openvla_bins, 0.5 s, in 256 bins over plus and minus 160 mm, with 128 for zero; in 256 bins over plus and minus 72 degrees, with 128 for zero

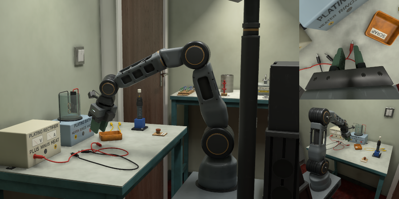R -202 112 1493, -29 87 39, 65 -12 75, 27. Base. Camera 416, -1 -99 -16

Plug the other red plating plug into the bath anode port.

129 129 128 128 129 128 53 128 128 128
